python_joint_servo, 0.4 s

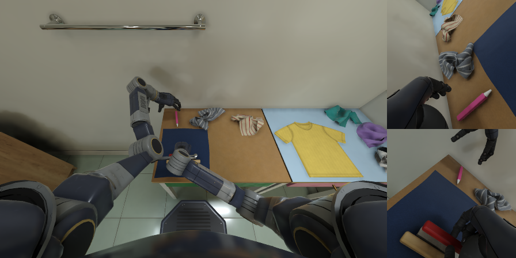R joints -17 15 -45 94 -22 -86 60, 384 69 810, 0 0 -100, 100 1 0, 5, tips 17 32 106, 18 60 108, 7 45 63, -10 42 56, -22 42 51. L joints -8 54 31 49 14 -89 -99, 648 146 882, 25 3 -97, -14 99 0, 96, tips 15 12 123, 21 -106 124, 4 -106 125, -13 -107 122, -28 -104 102. Torso joints 596. Base. Head 0 54. Camera 107 1 1447, 58 0 -82, 0 -100 0
right.servo_j([-0.290, 0.259, -0.788, 1.646, -0.377, -1.507, 1.048])
right.gripper.move(0.005)
right.move_thumb(0.017, 0.032, 0.106)
right.move_index(0.018, 0.060, 0.108)
right.move_middle(0.007, 0.045, 0.063)
right.move_ring(-0.010, 0.042, 0.056)
right.move_little(-0.022, 0.042, 0.051)
left.servo_j([-0.138, 0.944, 0.537, 0.860, 0.242, -1.552, -1.736])
left.gripper.move(0.096)
left.move_thumb(0.015, 0.012, 0.123)
left.move_index(0.021, -0.106, 0.124)
left.move_middle(0.004, -0.106, 0.125)
left.move_ring(-0.013, -0.107, 0.122)
left.move_little(-0.028, -0.104, 0.102)
torso.move(0.596)
base.move(0.000, 0.000, 0.000)
head.move(0.002, 0.951)

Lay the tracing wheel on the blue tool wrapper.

right.servo_j([-0.284, 0.234, -0.790, 1.611, -0.394, -1.456, 1.063])
right.gripper.move(0.000)
right.move_thumb(0.017, 0.036, 0.104)
right.move_index(0.019, 0.053, 0.104)
right.move_middle(0.007, 0.044, 0.063)
head.move(-0.001, 0.951)
